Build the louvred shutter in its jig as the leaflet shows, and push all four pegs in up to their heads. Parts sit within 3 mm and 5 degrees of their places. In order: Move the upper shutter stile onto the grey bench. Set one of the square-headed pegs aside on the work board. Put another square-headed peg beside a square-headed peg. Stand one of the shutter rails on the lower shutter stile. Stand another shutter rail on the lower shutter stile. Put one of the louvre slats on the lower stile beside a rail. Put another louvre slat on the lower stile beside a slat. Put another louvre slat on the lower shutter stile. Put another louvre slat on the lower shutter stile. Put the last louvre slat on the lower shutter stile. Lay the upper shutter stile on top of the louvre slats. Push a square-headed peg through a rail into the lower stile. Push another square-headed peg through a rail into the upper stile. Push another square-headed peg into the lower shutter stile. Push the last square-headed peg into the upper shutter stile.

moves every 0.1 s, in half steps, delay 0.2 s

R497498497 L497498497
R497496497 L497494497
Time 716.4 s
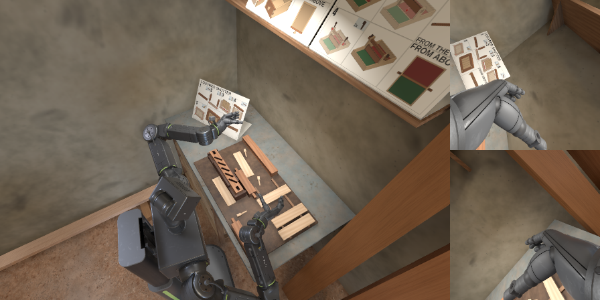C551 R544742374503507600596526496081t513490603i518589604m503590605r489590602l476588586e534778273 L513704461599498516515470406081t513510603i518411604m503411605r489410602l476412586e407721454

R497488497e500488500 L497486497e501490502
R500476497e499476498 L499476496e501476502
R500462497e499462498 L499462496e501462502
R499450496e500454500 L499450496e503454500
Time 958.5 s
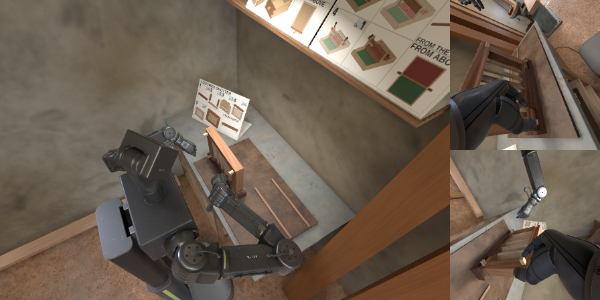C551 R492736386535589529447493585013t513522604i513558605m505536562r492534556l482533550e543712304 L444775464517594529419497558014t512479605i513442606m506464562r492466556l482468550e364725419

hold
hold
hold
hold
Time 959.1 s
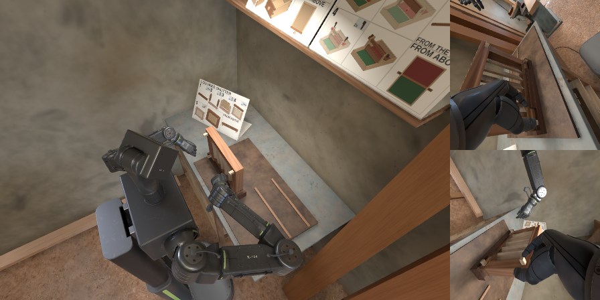C551 R492736386535589529447493585013t513522604i513558605m505536562r492534556l482533550e543712304 L444775464517594529419497558014t512479605i513442606m506464562r492466556l482468550e364725419

done
